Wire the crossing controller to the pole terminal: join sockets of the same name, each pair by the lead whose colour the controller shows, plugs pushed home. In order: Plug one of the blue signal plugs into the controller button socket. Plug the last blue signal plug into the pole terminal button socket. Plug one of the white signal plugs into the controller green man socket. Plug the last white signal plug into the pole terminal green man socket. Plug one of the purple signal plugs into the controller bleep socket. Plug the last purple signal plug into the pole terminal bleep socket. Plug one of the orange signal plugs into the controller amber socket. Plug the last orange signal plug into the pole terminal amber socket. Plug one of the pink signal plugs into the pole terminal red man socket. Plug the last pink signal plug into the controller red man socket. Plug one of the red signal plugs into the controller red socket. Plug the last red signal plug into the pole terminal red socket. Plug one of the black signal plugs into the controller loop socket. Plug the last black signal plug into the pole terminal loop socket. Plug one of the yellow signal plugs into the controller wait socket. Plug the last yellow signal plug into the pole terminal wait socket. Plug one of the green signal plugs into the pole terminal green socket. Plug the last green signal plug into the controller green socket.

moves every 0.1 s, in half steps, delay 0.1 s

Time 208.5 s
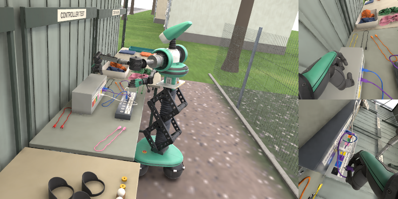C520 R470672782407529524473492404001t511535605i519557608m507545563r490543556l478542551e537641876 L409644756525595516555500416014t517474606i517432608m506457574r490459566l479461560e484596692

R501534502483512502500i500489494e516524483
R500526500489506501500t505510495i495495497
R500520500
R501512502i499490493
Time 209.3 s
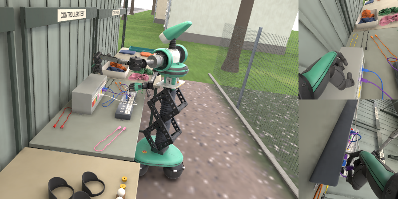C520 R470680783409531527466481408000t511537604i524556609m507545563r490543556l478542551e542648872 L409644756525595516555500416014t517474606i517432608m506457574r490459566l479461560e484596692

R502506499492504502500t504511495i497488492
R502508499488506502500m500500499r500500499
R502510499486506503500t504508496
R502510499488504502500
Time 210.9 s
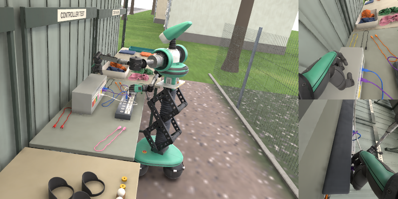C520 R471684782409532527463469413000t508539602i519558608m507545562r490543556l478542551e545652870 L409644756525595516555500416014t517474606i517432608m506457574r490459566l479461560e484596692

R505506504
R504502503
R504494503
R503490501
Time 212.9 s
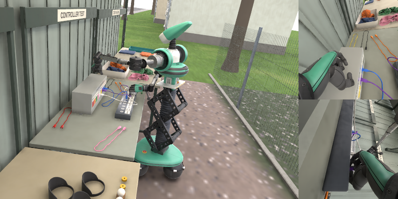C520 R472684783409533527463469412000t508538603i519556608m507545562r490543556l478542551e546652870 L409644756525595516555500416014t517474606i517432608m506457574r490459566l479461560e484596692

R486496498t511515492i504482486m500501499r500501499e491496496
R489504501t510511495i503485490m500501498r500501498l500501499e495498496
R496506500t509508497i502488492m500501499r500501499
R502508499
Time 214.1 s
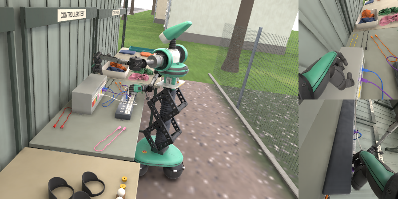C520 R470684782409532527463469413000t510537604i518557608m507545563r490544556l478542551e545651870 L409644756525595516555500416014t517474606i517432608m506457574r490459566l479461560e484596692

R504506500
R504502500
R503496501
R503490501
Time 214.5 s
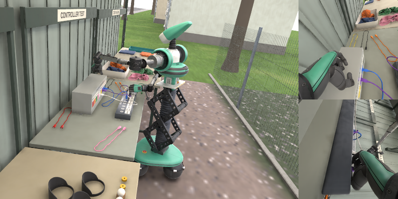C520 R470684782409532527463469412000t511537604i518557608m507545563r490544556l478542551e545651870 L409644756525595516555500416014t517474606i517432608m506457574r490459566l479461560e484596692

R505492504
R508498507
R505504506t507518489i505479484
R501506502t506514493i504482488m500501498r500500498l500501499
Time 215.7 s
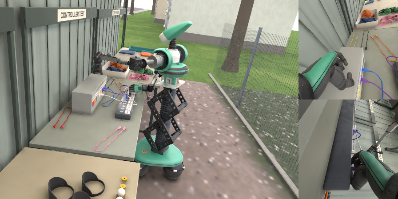C520 R471684783409532527463469412000t510537604i518557608m507545562r490544556l478542551e546651871 L409644756525595516555500416014t517474606i517432608m506457574r490459566l479461560e484596692

Rt509521487
R504508503t510520488i505476481
R501502502
R499496503
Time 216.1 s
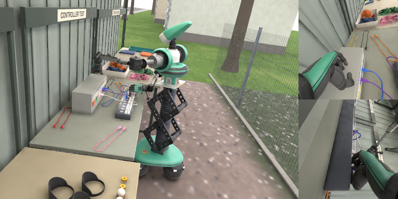C520 R471684783409532527463469412000t508538603i519557608m507545562r490544556l478542551e546652871 L409644756525595516555500416014t517474606i517432608m506457574r490459566l479461560e484596692

R498490501
R497490495
R500494487t510516492i504480485
R501502488t509512495i503484489m500501499r500501498l500501499e492500488
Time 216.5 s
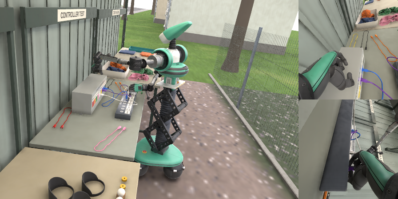C520 R471683783409532527463469412000t508538603i519557608m507545562r490544556l478542551e546651871 L409644756525595516555500416014t517474606i517432608m506457574r490459566l479461560e484596692

R502506495t508507498i502487492
R502508499r500500499
R503508501t507510495m500500501r500499501l500500501
R503512501t506514492i503485490m500499501
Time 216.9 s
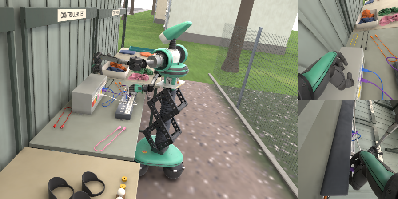C520 R471684782409532527463469412001t511535606i519557608m507546561r490544554l478543550e545651869 L409644756525595516555500416014t517474606i517432608m506457574r490459566l479461560e484596692

R504514500t507516490i504483488l501499501
R504514500t507519489i504480486
Rt509520488i505478484
Rt510522486i506477482
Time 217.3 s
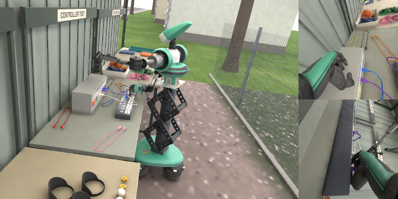C520 R471684782409532527463469412000t509536605i518557608m507545562r490543556l478542551e545652869 L409644756525595516555500416014t517474606i517432608m506457574r490459566l479461560e484596692

Rt510522486i506476481
hold
R504508500
R503504501
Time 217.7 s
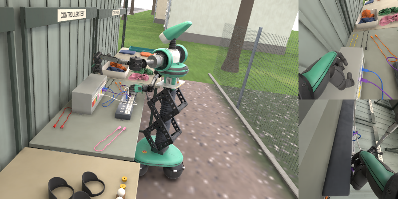C520 R471684781409532527463469413000t509537604i518557608m507545562r490543556l478542551e545652869 L409644756525595516555500416014t517474606i517432608m506457574r490459566l479461560e484596692

R503498501
R503492501
R506490503i505477482
R510494506t509517490i504480486
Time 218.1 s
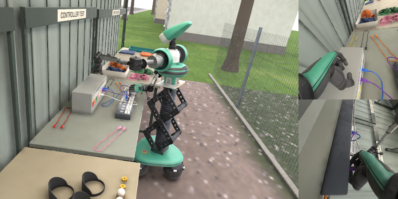C520 R471683782409533527463469412000t509537604i519556608m507545562r490543556l478542551e545652870 L409644756525595516555500416014t517474606i517432608m506457574r490459566l479461560e484596692

R510500506t509513493i503484489m500501499r499501498l500501499
R505506504t508509496i502488492
R501510502500502500500i502488493r500500499
R503510501m500499501r500500501l500500501
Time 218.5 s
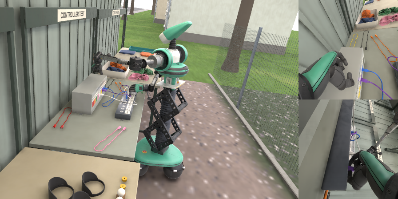C520 R473684783409532527463469412001t511536605i519557608m507546561r490544554l478543550e546652871 L409644756525595516555500416014t517474606i517432608m506457574r490459566l479461560e484596692

R504510500i503487492
R504512500t506513493i503484490r500500501
R504512500t507516491i504482488l501499500
R504512500t508518489i505480485
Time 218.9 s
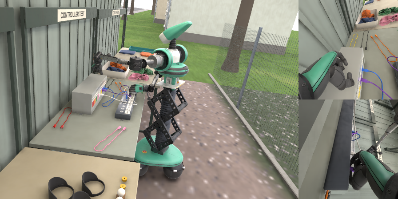C520 R473684783409532528462469413000t510536605i519557608m507545562r490544556l478542551e547652870 L409644756525595516555500416014t517474606i517432608m506457574r490459566l479461560e484596692

Rt508520487i504478483
Rt509522486i505476481
hold
R503506501t511520488
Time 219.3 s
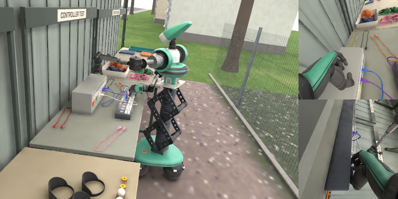C520 R473685783410533528462469413000t507538603i519556608m507545562r490543556l478542550e547652870 L409644756525595516555500416014t517474606i517432608m506457574r490459566l479461560e484596692

R501500502
R498494501
R494488501
R491486500t512519489i504479483
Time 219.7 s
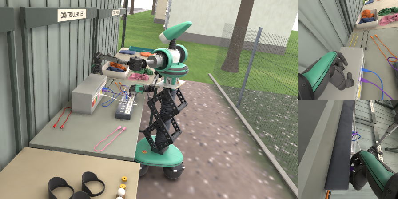C520 R473684783410533528462469413000t507538603i520556608m507545562r490543556l478542550e547652870 L409644756525595516555500416014t517474606i517432608m506457574r490459566l479461560e484596692

R487492497t512515492i503482487m500501499r500500499l500501500
R483498498t511511495i502486490m500501498r500501498l500501499e487492497
R481500498t511507497i502489493m500501499
R487502500r499500500
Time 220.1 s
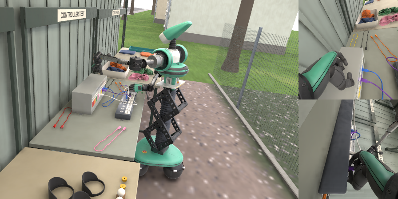C520 R470683782410532528462469413000t510536605i518558608m507546561r490544554l478543550e545651870 L409644756525595516555500416014t517474606i517432608m506457574r490459566l479461560e484596692

R494506501t507509496m500499501l501500501
R500508500
R502508499
R504510500t503512494i503485491m500500501l500499501
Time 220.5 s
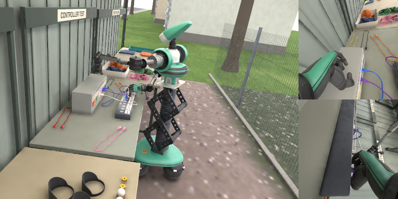C520 R469684782409532528462469413002t514535605i518558609m507545562r489544555l478543550e544651869 L409644756525595516555500416014t517474606i517432608m506457574r490459566l479461560e484596692

R505512502t503515492i503483489
R505514502t504517490i504481487
Rt505519489i504479485r501500500
Rt506520488i504477483
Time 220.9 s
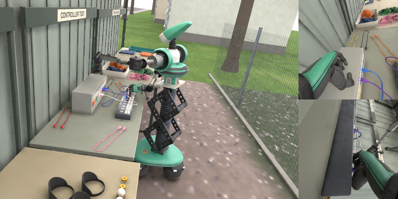C520 R469684783409532527462468413000t512536604i519558608m507545562r489544555l477542551e545651869 L409644756525595516555500416014t517474606i517432608m506457574r490459566l479461560e484596692

Rt508522487i505476481
hold
R504510500
R504512500
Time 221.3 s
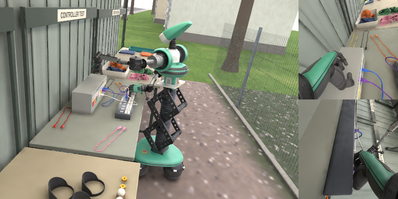C520 R469685783409532527462468413000t510537604i519557608m507545563r490544555l478542551e545651869 L409644756525595516555500416014t517474606i517432608m506457574r490459566l479461560e484596692

R505518502
R507524501
R508528503
R511528503t512521487
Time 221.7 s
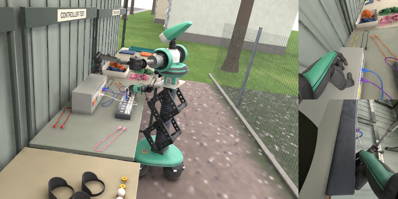C520 R468686783409532527462468413000t508538603i519557608m507545563r490544555l478542551e545652869 L409644756525595516555500416014t517474606i517432608m506457574r490459566l479461560e484596692

R511530503
hold
hold
R510520502t513522487i506474480
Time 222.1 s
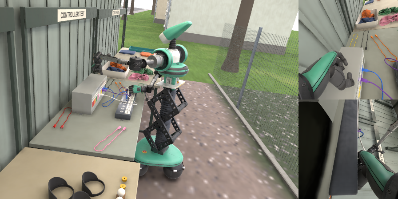C520 R468687783409532528462468413000t508539603i519558609m507545563r490544555l478542551e545652869 L409644756525595516555500416014t517474606i517432608m506457574r490459566l479461560e484596692

R505508502
R498494501
R498488501
R500488500
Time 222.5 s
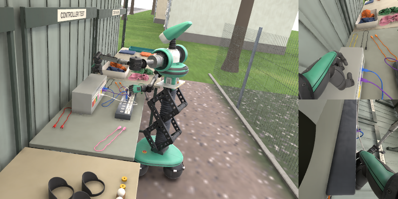C520 R468685783410533528462469413000t508539603i519557609m507545563r490544555l478542551e545652869 L409644756525595516555500416014t517474606i517432608m506457574r490459566l479461560e484596692

R502488499e493494504
R501486497t511519489i505477483l501501499
R501486497t511515493i504481487m500501498r499501499l500501499
R501486497t510511496i503485491
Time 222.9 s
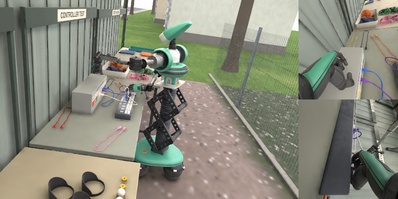C520 R468683783410532528462469413000t508538603i519557609m507545562r490544555l478542550e544651870 L409644756525595516555500416014t517474606i517432608m506457574r490459566l479461560e484596692

R502486499t510510496i503486491m500500499r500500499
R502486499t508512495m500499501r500499500
R500486500
R500482500
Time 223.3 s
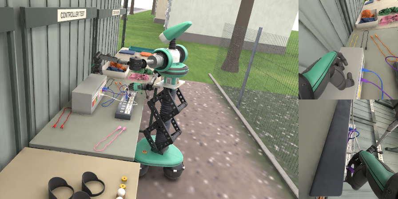C520 R468680782410532528462469413001t513535606i518557609m507545562r490543555l477543550e544650870 L409644756525595516555500416014t517474606i517432608m506457574r490459566l479461560e484596692

R500468500
R502454499t504514493r500500501l501499501
R502444499e488484511
R500444500e485482510
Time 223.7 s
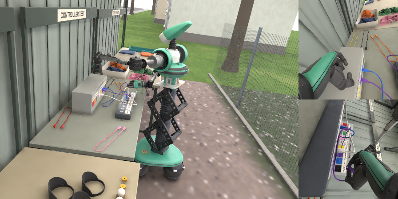C520 R469673782410533528462469413001t513535606i518557609m507545562r490543555l478542550e543650871 L409644756525595516555500416014t517474606i517432608m506457574r490459566l479461560e484596692

R500454500
R500468500
R500482500
hold
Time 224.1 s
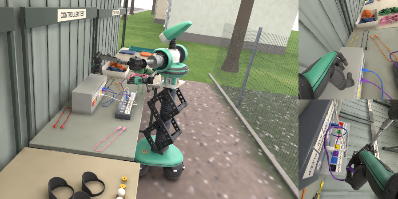C520 R469664782410533528462470412001t512535606i518557609m507545562r490543556l478542551e541647873 L409644756525595516555500416014t517474606i517432608m506457574r490459566l479461560e484596692

Rt503514493m500500501
hold
hold
hold
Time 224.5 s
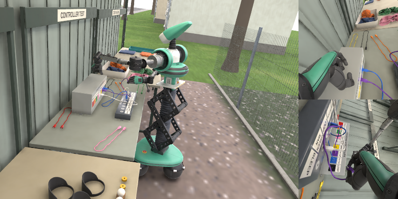C520 R469664782410532528462469413001t511535605i518557609m507545563r490543556l478542551e541647873 L409644756525595516555500416014t517474606i517432608m506457574r490459566l479461560e484596692

R491492505
R476486510498500501500
R449486519495504498500
R430490525487510496500e484488495
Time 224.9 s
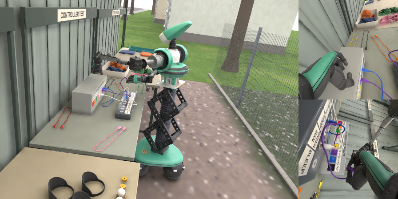C520 R465663783410533527462469413001t511535605i518557609m507545563r490543556l478542551e540646873 L409644756525595516555500416014t517474606i517432608m506457574r490459566l479461560e484596692

R433494523476522492500e489502479
R450500517465530489500t504513493i503486492e499520460
R465502511460536487500t504516491i503483490e506528450
R467502510458536488500i503484490
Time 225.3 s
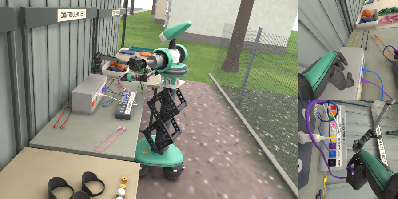C520 R453662788417545535446456428001t510535605i518557609m507545563r490543556l478542551e539646869 L409644756525595516555500416014t517474606i517432608m506457574r490459566l479461560e484596692

R467504510459536490500
R468506512460536487500t506514493i501485491m500500499r500500499
R469508514460536487500i501485491e486500455
R469510514460536487500t507511495i501488493e469482466
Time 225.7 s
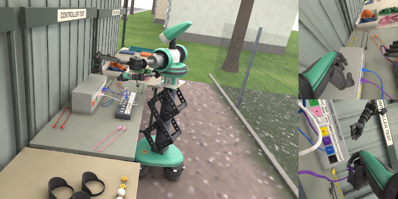C520 R447664791432563538427445460000t508537604i521556609m507545562r490543556l478542551e540651858 L409644756525595516555500416014t517474606i517432608m506457574r490459566l479461560e484596692

R469512514461536489500e463474472
R473512514460536487500i502487492e466474473
R475516513458536488500i503486491m500500501e469474475
R477518512458536488500t507514493i504483489e473474478
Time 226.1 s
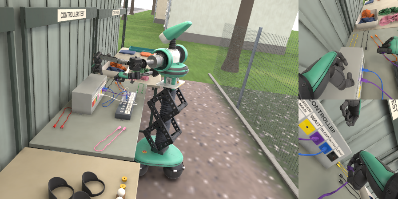C520 R441668793448579533416446498000t508537604i518557610m507545562r490543555l478542551e533647852 L409644756525595516555500416014t517474606i517432608m506457574r490459566l479461560e484596692

R480520513460536487500t507513493e476476479
R484522513460536487500t507514493e477476482
R487526514460536487500t507516491i504481487e479478486
R489528513460536487500t508518490i505479485e484478490
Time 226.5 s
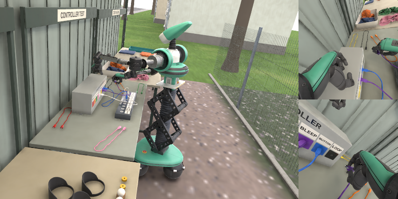C520 R438673795463591519416458535000t508537604i518557610m507545563r490543555l478542551e528642848 L409644756525595516555500416014t517474606i517432608m506457574r490459566l479461560e484596692

R495532512460536487500t509520488i505477483e486482494
R498534510460536487500t509518490i504480485e489484497
R506542508460534487500i504481486m500500499e492490502
R511548508461534489500e497492506
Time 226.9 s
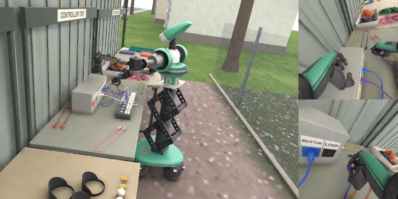C520 R438682797475597497428483568000t506538603i519555609m507545563r490543555l478542551e524638846 L409644756525595516555500416014t517474606i517432608m506457574r490459566l479461560e484596692

R513562507468528490500t510517491e499496507
R513570503476520492500t509514493i503483488e499498503
R508560503487510496500t509512495i503485490l500501499e502504499
R503540501e503506494
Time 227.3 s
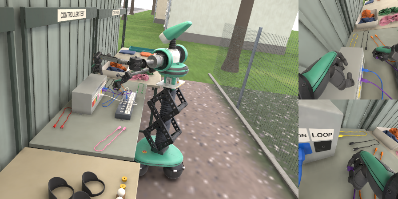C520 R440694797478596483439500579000t506538603i519556610m507545562r490543555l478542551e524637847 L409644756525595516555500416014t517474606i517432608m506457574r490459566l479461560e484596692

R502522499e502504495
R502508499t508510496i503486491l501500500
hold
hold
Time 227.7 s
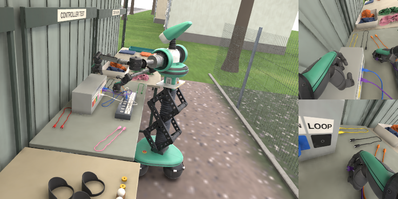C520 R440697797478596483439501579000t507538603i518556610m507545562r490543555l478542550e525638846 L409644756525595516555500416014t517474606i517432608m506457574r490459566l479461560e484596692

Rt508514493i503483487m500500501r500500501l500500501
R500504500t508510496i503486490
R500508500
R501510502
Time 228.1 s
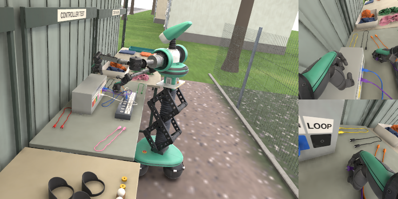C520 R440698797478596483439501579000t508538603i518557610m507545563r490543556l478542551e525638846 L409644756525595516555500416014t517474606i517432608m506457574r490459566l479461560e484596692

R501510502t508512495i504483488
R501510502501502502500t507515493i504480485
R500498500500500500500t508517492i505478483
Rt508518491i505477482
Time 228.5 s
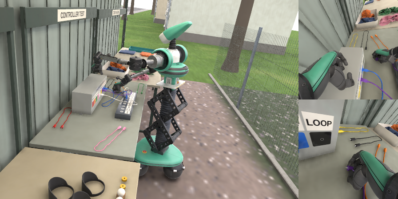C520 R440699797478596483440500580000t509538602i519557610m507545563r490543556l478542551e525638845 L409644756525595516555500416014t517474606i517432608m506457574r490459566l479461560e484596692

Rt508517492i504478483
hold
R500500500
hold
Rt506512495i503483488
Rt502504499i501494497
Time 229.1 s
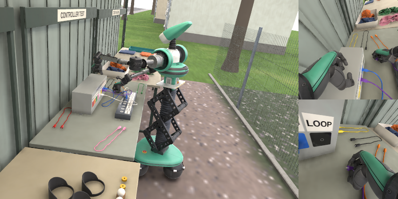C520 R440699797479596483439501579000t508538602i519557610m507545563r490543556l478542551e525638846 L409644756525595516555500416014t517474606i517432608m506457574r490459566l479461560e484596692

Rt500499500i500501500
Rt500498500
Rt500497500i500500499
Rt500497500i500500498
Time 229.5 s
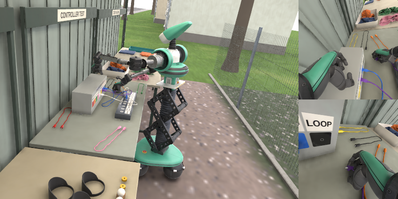C520 R440699797479596483439501579000t508537602i519560611m507545563r490543556l478542551e525638846 L409644756525595516555500416014t517474606i517432608m506457574r490459566l479461560e484596692

Rt501493502i499506498m500499502r500499502l500499501
Rt504486504i498512497m500500502r500498503l500499502
Rt507489504i498510498m500498508r500497504l501498505
Rt507496502i499504499m500498508r500499506l501499503
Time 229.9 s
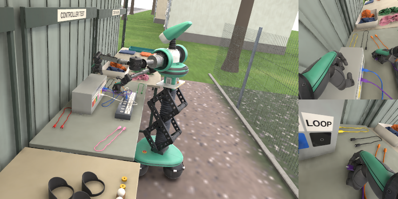C520 R440699797479596483439501579012t509529604i518566609m507544564r490542558l477541552e525638846 L409644756525595516555500416014t517474606i517432608m506457574r490459566l479461560e484596692

Rt505502501i500499500m500499507r500500504l501499505
Rm500500502r500500502l501499504
R500500500500502500500m500501503r500500502
Rt501500500i500498499r500500502
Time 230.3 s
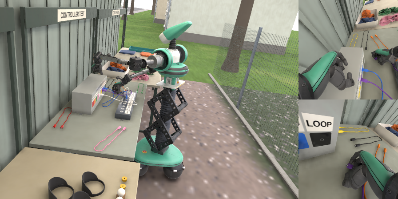C520 R440699797478596483439501579016t516525607i517569608m507543572r490541563l479539558e525638846 L409644756525595516555500416014t517474606i517432608m506457574r490459566l479461560e484596692

R502500499m499501503r500500502l500500501
Rr500500502
R501492502m499501502
R501480502m500501502
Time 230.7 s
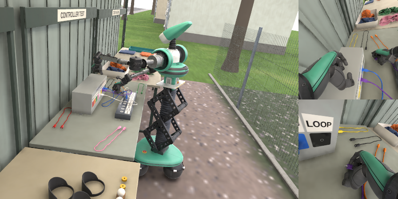C520 R440698797478596483440500580016t517525607i517569608m506543574r490540565l479539559e525638846 L409644756525595516555500416014t517474606i517432608m506457574r490459566l479461560e484596692

R504458503501500502500m500500501
R510440506m500500499
R519428515i500500501m500500499e488476547
R527426522i500500501e486468557
